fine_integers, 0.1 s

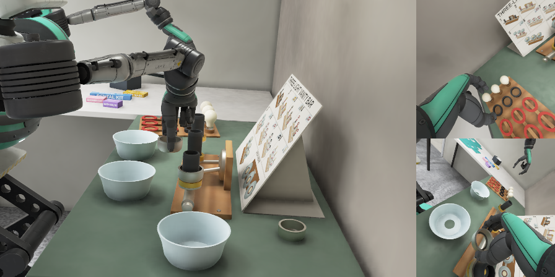R 452 5 148, 1 -1 -100, -13 99 -1, 48, tips 15 12 125, 24 76 125, 6 75 125, -10 42 57, -22 41 51. L 422 606 227, 0 0 -100, -100 6 0, 55, tips 15 -11 124, 23 -82 125, 7 -81 125, -10 -40 66, -21 -39 59. Base. Camera 534 -945 457, 0 95 -30, 100 2 6
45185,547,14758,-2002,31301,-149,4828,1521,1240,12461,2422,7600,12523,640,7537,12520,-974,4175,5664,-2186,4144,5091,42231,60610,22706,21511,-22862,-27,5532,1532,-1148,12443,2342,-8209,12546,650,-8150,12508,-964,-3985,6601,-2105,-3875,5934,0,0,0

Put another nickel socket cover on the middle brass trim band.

47414,5433,16799,-1870,31268,-11,3379,1643,3343,12133,2277,6456,12321,624,6440,12216,-1072,4257,5578,-2154,4148,5072,42205,60614,22734,21508,-22861,-9,5558,1521,-1100,12445,2338,-8203,12548,647,-8158,12506,-977,-4028,6554,-2122,-3893,5866,-9,-15,-1
